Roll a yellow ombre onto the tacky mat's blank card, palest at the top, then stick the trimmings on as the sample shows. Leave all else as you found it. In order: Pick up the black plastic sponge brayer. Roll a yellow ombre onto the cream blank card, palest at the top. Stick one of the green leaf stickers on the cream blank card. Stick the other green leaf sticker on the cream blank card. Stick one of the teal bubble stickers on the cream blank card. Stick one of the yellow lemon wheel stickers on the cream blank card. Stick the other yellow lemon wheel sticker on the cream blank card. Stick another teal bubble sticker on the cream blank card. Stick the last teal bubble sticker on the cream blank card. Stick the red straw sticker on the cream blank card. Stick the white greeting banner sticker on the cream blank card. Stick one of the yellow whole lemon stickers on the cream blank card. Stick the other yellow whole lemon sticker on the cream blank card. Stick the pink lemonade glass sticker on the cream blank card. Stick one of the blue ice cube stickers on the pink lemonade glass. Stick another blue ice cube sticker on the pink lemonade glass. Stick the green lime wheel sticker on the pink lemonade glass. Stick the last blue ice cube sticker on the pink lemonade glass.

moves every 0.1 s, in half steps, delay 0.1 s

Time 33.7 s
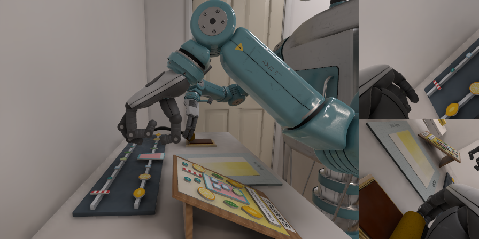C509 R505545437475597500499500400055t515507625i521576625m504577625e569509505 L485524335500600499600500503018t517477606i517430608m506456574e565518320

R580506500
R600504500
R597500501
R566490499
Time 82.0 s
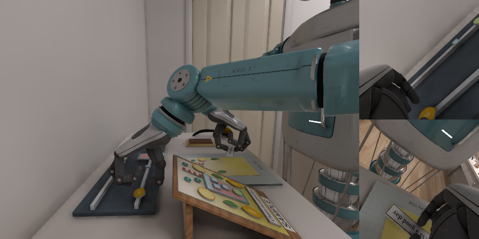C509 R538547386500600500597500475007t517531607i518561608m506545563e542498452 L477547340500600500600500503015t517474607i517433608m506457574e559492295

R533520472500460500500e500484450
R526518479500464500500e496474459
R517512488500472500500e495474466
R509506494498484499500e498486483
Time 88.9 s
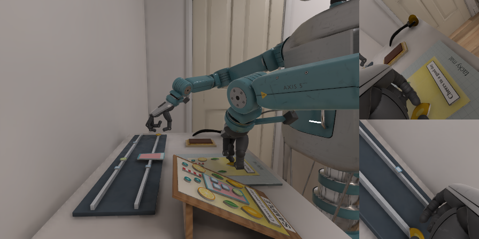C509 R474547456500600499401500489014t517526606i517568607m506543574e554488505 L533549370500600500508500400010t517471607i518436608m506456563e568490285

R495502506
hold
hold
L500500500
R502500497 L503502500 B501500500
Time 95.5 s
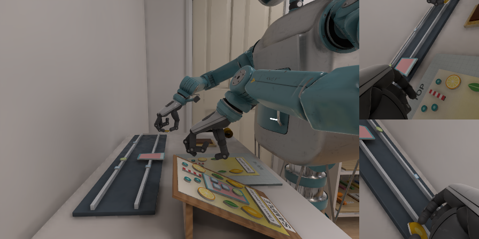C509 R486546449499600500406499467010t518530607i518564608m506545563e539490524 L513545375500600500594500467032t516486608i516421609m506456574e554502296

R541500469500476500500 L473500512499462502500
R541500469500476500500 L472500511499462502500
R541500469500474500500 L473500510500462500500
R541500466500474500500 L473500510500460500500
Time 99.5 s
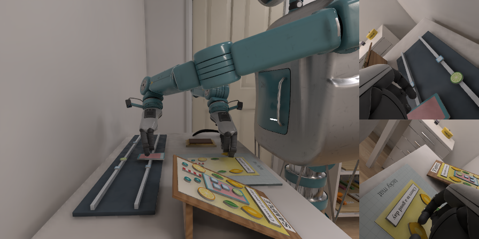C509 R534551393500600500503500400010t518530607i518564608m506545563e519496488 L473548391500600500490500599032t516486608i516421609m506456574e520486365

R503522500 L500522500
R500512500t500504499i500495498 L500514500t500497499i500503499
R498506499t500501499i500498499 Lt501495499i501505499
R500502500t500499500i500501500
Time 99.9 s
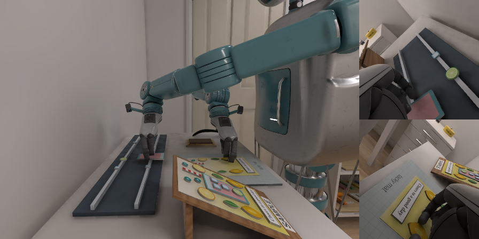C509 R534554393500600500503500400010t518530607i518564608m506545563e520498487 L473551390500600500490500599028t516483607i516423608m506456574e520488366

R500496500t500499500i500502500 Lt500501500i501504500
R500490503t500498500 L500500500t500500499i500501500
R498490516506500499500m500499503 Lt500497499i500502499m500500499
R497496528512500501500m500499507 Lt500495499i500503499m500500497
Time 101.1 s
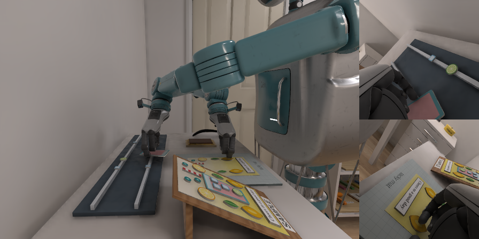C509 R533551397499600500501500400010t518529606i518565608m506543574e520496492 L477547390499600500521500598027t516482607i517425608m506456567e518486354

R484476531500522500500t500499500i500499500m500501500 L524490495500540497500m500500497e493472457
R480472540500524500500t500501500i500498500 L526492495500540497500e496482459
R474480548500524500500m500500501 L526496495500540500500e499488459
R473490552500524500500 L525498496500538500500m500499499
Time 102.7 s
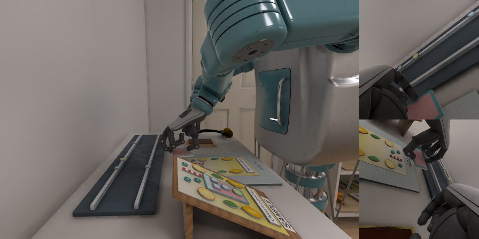C509 R507546436500600500436500423007t518531606i518563607m506544574e539488525 L499546386500600500598500519027t516482607i517425608m506455563e521475322

R448500533500524500500 L526500495500540500500
R446500529500524500500 L526500495500540500500
R445502523502524501500 L526500495500540500500
R442500517502524501500 L526500495501540498500
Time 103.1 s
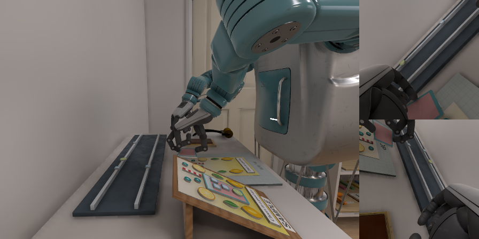C509 R495546442500600500423500436007t518531606i518563607m506544574e539487526 L505545385499600500600501490027t516482607i517425608m506455563e525473314

R441500508500524500500 L526500495501538498500
R439498501500526500500e475500476 L525500496500538500500e514482471
R439500494500526500500 L525502496500540500500
R440500490502524501500 L526500495500540500500
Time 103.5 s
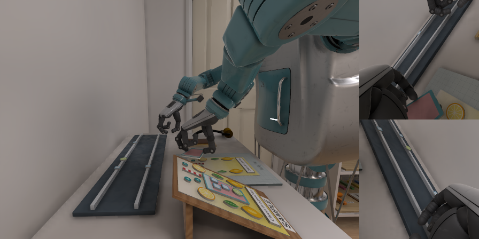C509 R483545443500600500413500451007t518531606i518563607m506544574e534488521 L510546385499600500593500462027t516482607i517425608m506455563e528470307

R443500482502524501500 L526500495500540500500
R444500478500524500500 L526500495500540500500
R444500475499524502500 L526500495500540497500
R445498473499524502500 L526500495500540497500
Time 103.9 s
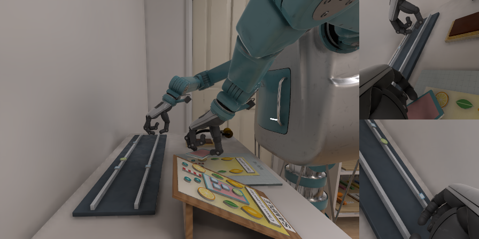C509 R471546438500600500406500466007t518531606i518563607m506544574e528491512 L516546384500600500578500437027t516482607i517425608m506455563e533466301

R447500470502526501500 L525502496500540500500e517490480
R447502470502526501500 L525506496500540500500e518500479
R449504471499524502500 L526508495500538500500e516500482
R452506477499524502500 L524508495501538498500e514496485
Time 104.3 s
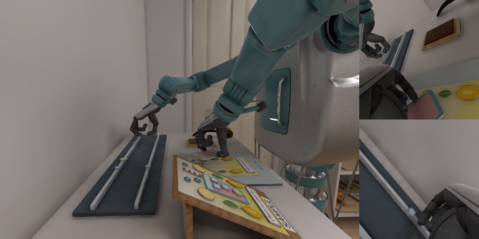C509 R460546432500600500401500484007t518531606i518563607m506544574e522493500 L521547383500600500557500418027t516482607i517425608m506455563e536465297

R464506485500522500500 L524510495501540498500e512500491
R474504491502518501500 L522512497500540500500e508502493
R485504496 L522512497500540500500e501498498
R496502499 L520512497500540500500e494488505
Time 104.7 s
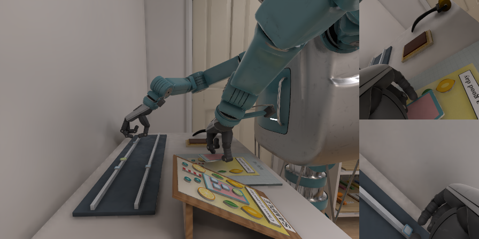C509 R454547430500600500400500497007t518531606i518563607m506544574e519493492 L526549382500600500531500405027t516482607i517425608m506455563e538465296

L515512496500536500500e488484513
L510508497500530500500e485480516
L506504499500518500500
hold
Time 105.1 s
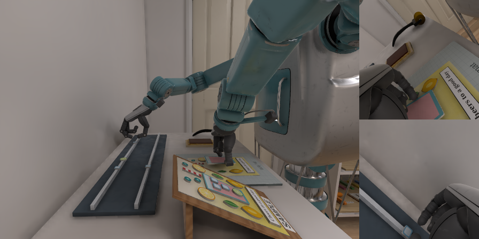C509 R454547430499600500400499496007t518531606i518563607m506544574e519493493 L528550382500600501511501401027t516482607i517425608m506455563e536462298

hold
hold
R499512492 L500512500
R500524487 L500522500497500500500e501526498
R500524490 L500522500e504530495
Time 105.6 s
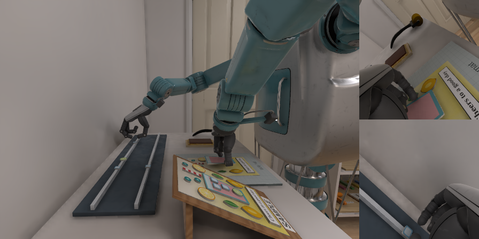C509 R454549429500600500400500496007t518531606i518563607m506544574e519494491 L528552382500600500510500401027t516482607i517425608m506455563e535464298

R500514497t500503500i500498500 L500512500t500495499i500505499e505524496
Rt500505500i500495500 L500506500t500498500i500502500e506516495
L500502500t500501500i500499500e506508492
Rt500501500i501495500 L500498500t499501500i500498500e506506492
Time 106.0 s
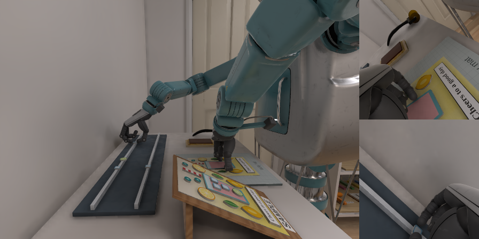C509 R454551428500600500400500496003t518534607i518560608m506544574e519495490 L528554382500600499510499401027t516482607i516425608m506455563e536467297

Rt500498499i500495500 L499492494t499502500i500497500e510504490
Rt500500499i500499499 L502490471496500499500t500501500m500500502e525500476
Rt501503498i501498498m500500498 L505494451488500499500m500501506e537500468
R501496498t501506497i501497497m500500497 L506502462m500502507e530510477
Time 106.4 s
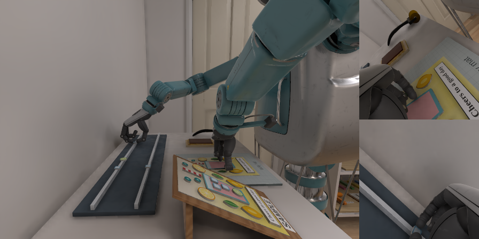C509 R454551428500600500400500496003t517533606i518558608m506544574e519495490 L529553378500600497510497401030t516484607i516422608m506455564e541468293

R501492498i501496498m500500497 L504510485496500499500m500501507e513514490
R509486494498488499500t500506498i501494498m500500497 Lm500500505
R522480491498476499500m500500497e502484524 Li499500501
R539478485500468500500m500500497e504482531 L500496497504500501500
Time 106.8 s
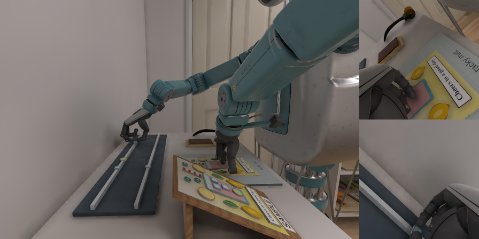C509 R455549428500600500400500491002t518534606i519558608m506544570e519494493 L529553375500600494510494401029t516484607i517423607m506457573e543469292

R553480480500466500500m500500497 L498486496512498501500t500498499i500502501m500500501e524502481
R564488475500466500500 L488476496509486502500t501493499i501508500
R566494475500466500500t501506497m500500497 L477472498504472501500t501488499i501512500
R566500475500466500500 L460472497500464500500t501489500i501512500
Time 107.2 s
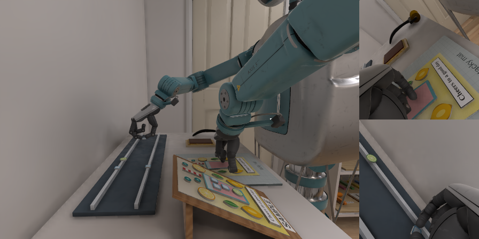C509 R467546423499600500406499467002t517533607i519558608m507544567e521492499 L528550374500600499517499401022t517480606i517428608m506457574e548470288

R563500473501466498500m500500497 L444474495500462500500i501505500
R563502470500466497500 L431482495500460500500t500496500i500503500
R562502467500466497500 L428492496500460500500t500499500i500501500
R561500466500466500500m500501499e498494499 L426500495499462502500t500504499i501504499m500500499
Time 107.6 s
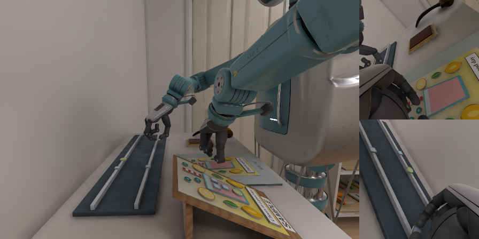C509 R480546417500600500416500445002t518533607i519558608m507544563e522493501 L516545373500600500544500410009t517470607i518436608m506457574e547471288

R559500462500466500500 L426500495500462503500t500502500i500501500m500499500
R557500461500466500500 L428500493502462501500
R557500458500466500500 L428500493500460500500t500497499i500502499m500500499
R554500455498466499500 L426500495499460502500t500498500i500500499m500500501
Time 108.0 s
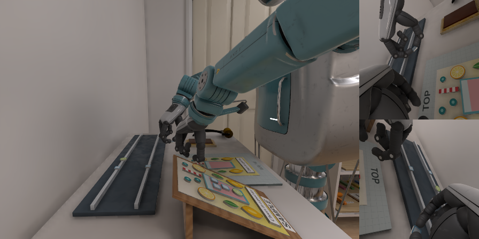C509 R492546409499600500432500426003t518533607i519558608m507545563e521493499 L500546372500600500567500425010t517472607i518437608m506456574e544474291

R553500453498464499500 L426500495499462502500t500498499i500502499m500501500e472508524
R552500451501466498500 L428500493502462501500t500499501i500499501m500500501e472506527
R550500450500466500500 L428498493502462501500
R549498449500466500500 L428500493499460502500
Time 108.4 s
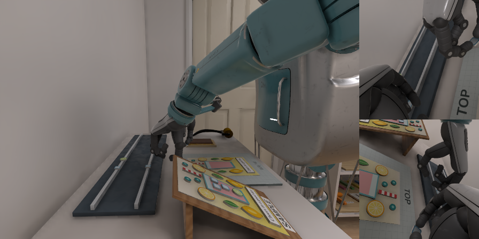C509 R503546399500600500453500412003t518533607i519558608m507545563e519493493 L485545371500600500585500447007t517469606i518438608m506457574e538475297

R549502449500466500500 L426500495499460502500
R545502447500466500500 L426500495499462502500
R544504445500466500500 L428500493500462500500
R540510447498466499500e489492449 L431502495500462500500e467506543
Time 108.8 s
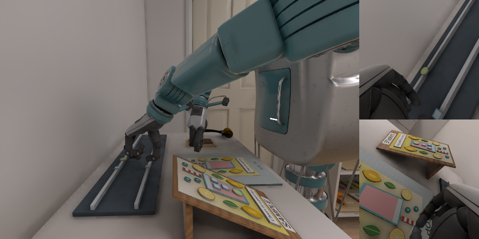C509 R513546388499600500476500403003t518533607i519558608m507545563e516493483 L470545369500600500596500473007t517469607i518437608m506457574e532478305

R535516454498466499500e491494453 L436508495499462502500e469506544
R526518465500470500500 L450508497499466502500
R518514476500476500500 L465506496500472503500
R510508487500486500500 L481502498500484503500
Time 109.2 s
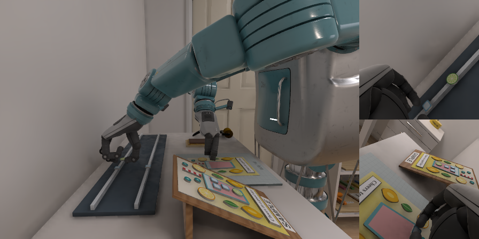C509 R520549380499600500499500400003t518533607i519558608m507545563e515492474 L458547368501600500600499498007t517469607i518437608m506457574e526480313

L496500499499494502500
hold
L500500500500500500500
hold
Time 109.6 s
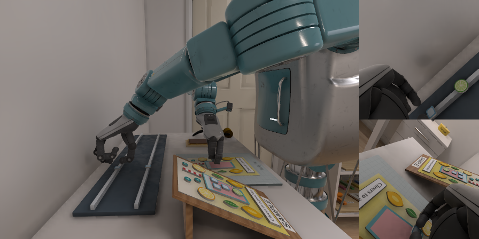C509 R521550378499600500503500400003t518533607i519558608m507545563e515492474 L456547368500600500600500503007t517469607i518437608m506457574e526480314

hold
R498512499
R500522497
R500522497
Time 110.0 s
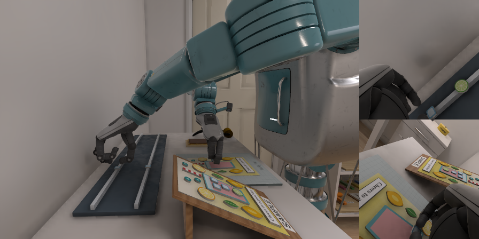C509 R520551378499600500503500400003t518533607i519558608m507545563e515493473 L456547368500600500600500504007t517469607i518437608m506457574e526480314

R501514498t501504498i500496497
Rt500501499i500498499
R500502500500498500500t500499500i500501500
R500496500t500498500i500501500
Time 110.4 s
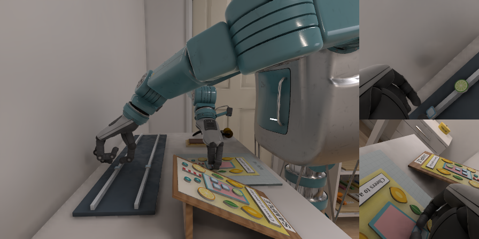C509 R521554378500600500503500400003t518533607i519558608m507545563e516494473 L456547368500600500600500503007t517469607i518437608m506457574e526480314

R500492503t500497500i500502500 L500502500
R499492514506502499500t500499500i500503500m500499503 L500512507
R499496522513502500500t500501500m500499506 L500522513
R500504517510500500500i499501500m500500506 L500522510
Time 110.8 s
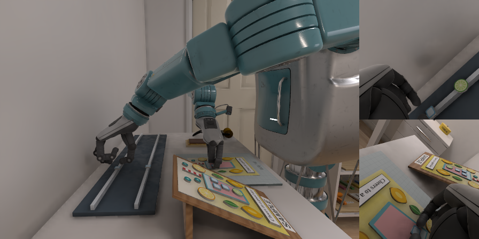C509 R520552380500600503503503400006t518531607i519560608m507544564e515492474 L456548369500600500600500503007t517469607i518437608m506457574e526481315

R500508507m500500506 L499514504t500497500i500503500
R499508502m500500506 Lt500495500i500505500
R499504502m500500502 L500502500i500505500
R499496502494500501500i500501501m500500502 Li501505500
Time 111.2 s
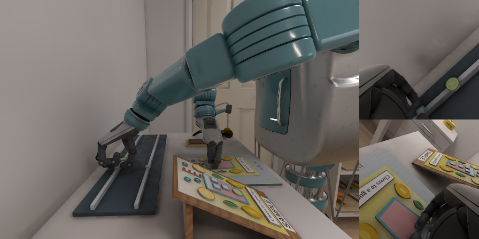C509 R521553381500600505503505400005t518532607i518561607m507544572e515492474 L456551370500600500600500503003t517466607i518441608m506457574e526483316

R498484506490502500500t500497500i500504501 Lt500502499i500501499
R493474512490514500500t500496500i500505500 Lt501499498i501503498m500500499
R486472525496526499500m500500501 Lt501497497i501505497m500500497
R477474543500534500500 L500496500t501495497
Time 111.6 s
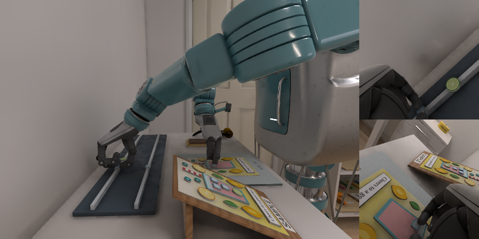C509 R520549383500600500497500400010t518529607i518565608m507544573e516492480 L456551370500600500600500503003t518467606i519442608m506457573e526483316

R470478560500536500500 L503492500i501505497m500500497
R462486567500538500500 L510484503t500494498i501506497m500500497
R458496569500538500500e517496563 L525480506m500500497
R454500568500536500500 L543478510m500500497
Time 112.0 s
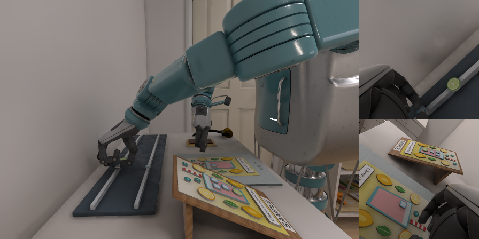C509 R513546395500600500471500404011t518528607i518566608m507543574e519492493 L458549370500600500600500503002t518467607i519442608m506456569e526481314

R451500565500536500500 L559480512e511488476
R444502561500538500500 L569488515t501494497m500500497e511492478
R439500554500538500500 L572496514e512498481
R431500541502536501500 L574500515m500500497
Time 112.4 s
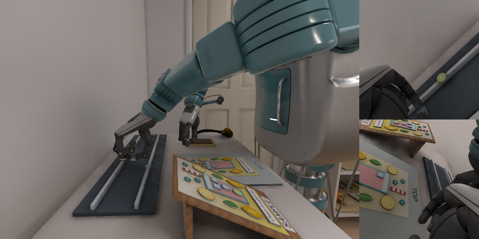C509 R502546409500600499446499416011t518528607i518566608m507543574e523492503 L470545373499600500600501503002t518467607i519442608m506456566e529480310

R425500526502536501500 L574500515
R421500508500538500500 L574500515
R422500491500538500500 L572502514m500499499
R425500473500536500500 L571502516e504508498
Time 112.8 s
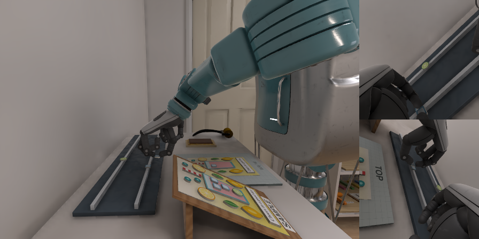C509 R486546413500600500426500433011t518528607i518566608m507543574e521493499 L486545376499600500600501503002t518467607i519442608m506456564e531483307

R430500460502536501500 L571502516e502506501
R436500449502538501500 L574500515e499510504
R438500443500538503500 L574500515
R440498440499538502500e482496404 L574502515
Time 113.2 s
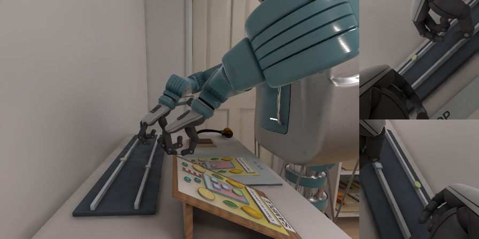C509 R472546405501600500410501455011t518528607i518566608m507543574e517494483 L501546379499600500600501504003t518467607i519442608m506455563e531485308

R444498438499536502500 L571504516
R449502439500536503500 L566512515
R452508444502536501500 L560518513
R461508458500534500500e505482411 L546518509
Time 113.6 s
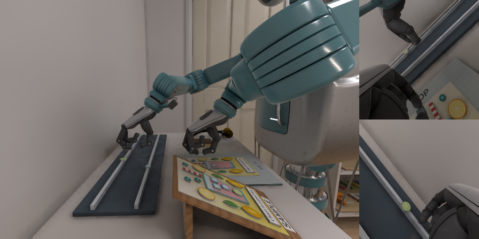C509 R460546392500600500402500481011t518528607i518566608m507543574e516492461 L515547382499600500600501504003t518467607i519442608m506455563e531491311

R472506471499526502500e503476432 L532516507
R484502485500516503500 L516510505
hold
hold
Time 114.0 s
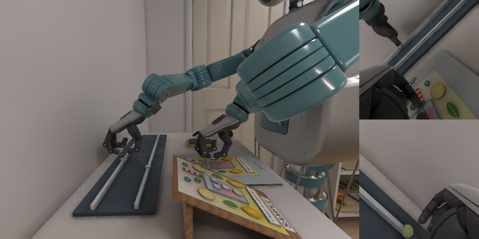C509 R455547387500600500400500497011t518528607i518566608m507543574e517489451 L521550384500600500600500503003t518467607i519442608m506455563e532494313

hold
R499512494 L498512499
R500522490 L497522498e500502500
R500522490 L498522499
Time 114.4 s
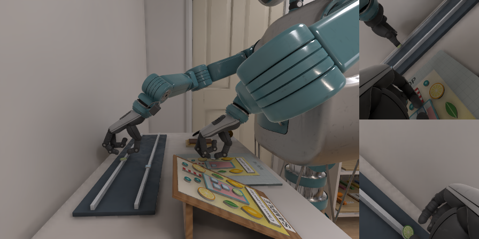C509 R455549387500600500400500497011t518528607i518566608m507543574e517490450 L521551383500600500600500503003t518467607i519442608m506455563e532494313

R500514497t500503500i500497500 L497512500t500495497i500504498
R500506500t500505500i500495500 L499506502t500498499i500501499
Ri500495500 L500502500t500501500i500499500
Rt500501500i501495500 L500498500t500502500i500499500
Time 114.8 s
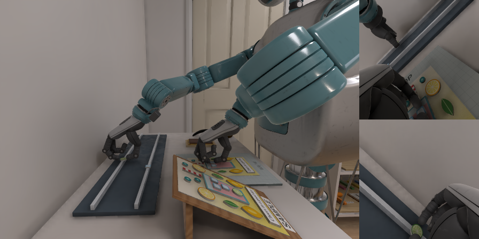C509 R455551386500600500400500497007t518531607i518563608m507543574e518491449 L521553383500600500600500504003t517467607i518442608m506455563e532495313

Rt500498500i500499500 L497492500t500503500i500498500
Rt500501498i500498498 L490492500501500506500t500501500i500497500m500501503
Rt500503498i500497498m500500497 L483496500499500512500t500499500m500500506
R500498500 L486504499m500501507
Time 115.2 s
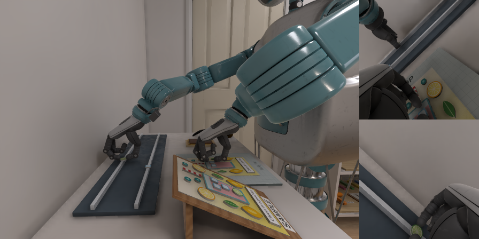C509 R455551386500600500400500497007t517530606i518561608m507543574e518491449 L519552383497600500600503503006t517469607i518439608m506456565e532494313

R502492501500498500500t501504498i501496498m500500497 L493508500499500504500m500500506
R515482506500486500500t501505498i501494498m500500497 L498508499m500500505
R535474516500472500500m500500497 L501504498500500500500
R558476536500464500500t500506497i501493497m500500497 L498496499500500493500
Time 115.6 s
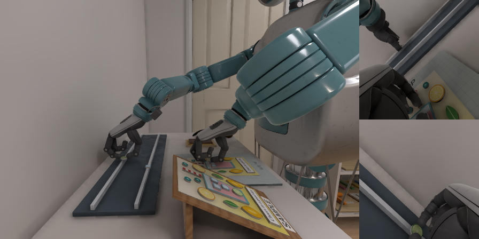C509 R458549387500600500400500490006t518531607i518561608m507544569e516491456 L518553383494600500600506503005t517468606i518439608m506456573e532495313

R580484550500462500500e489500617 L497484498501500488500t500502501i499498500
R595492557498462499500m500500497e499500617 L494472485500500490500
R599498555500462497500e508502606 L488468469
R602502547501460498500m500500497e514504591 L476474442m500500501
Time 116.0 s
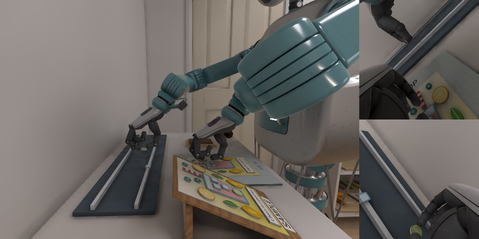C509 R474545397499600499407499464006t518531607i518561608m507544566e515491480 L517549381500600500600500503007t517469607i518437608m506456573e532490309

R605502537501460498500e516502575 L463480422
R608500519501462498500e515502556 L452488414
R610502503501462498500m500501499e510504533 L444496418
R608502483501460498500e506506509 L429500431
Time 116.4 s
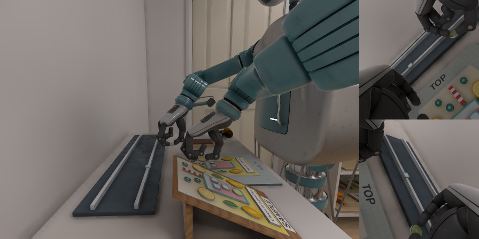C509 R496545403499600500420499440006t518531607i518561608m507544564e518492492 L509546366500600500600500503008t517469607i518437608m507456574e543481294

R604502468501460498500e500508487 L417500455
R599500452500460497500e494508465 L409498491
R592502441500462497500e490510447 L408500526
R579508435501462498500e491510438 L417502547
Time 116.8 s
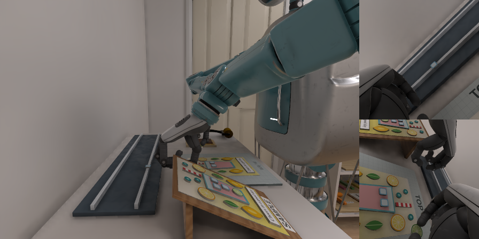C509 R517546395499600500440499420007t518531607i518561608m507545563e517494486 L492546359501600500600499503008t517469607i518437608m507456574e540478295

R568514433500462500500e494510435 L429506554
R550518447500466500500 L446506545
R532520464498472499500 L462508531
R514512481498484499500 L479504514
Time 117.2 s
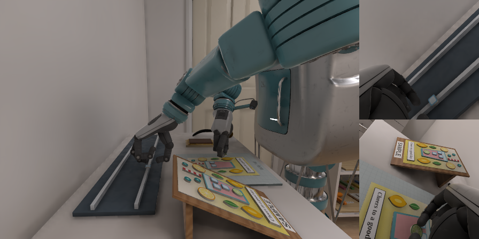C509 R530549383499600500462500407007t518531607i518561608m507545563e517496475 L478547369501600500600499503008t517469607i518437608m507456574e531479306

hold
R501500498
R500500500500500500500
hold
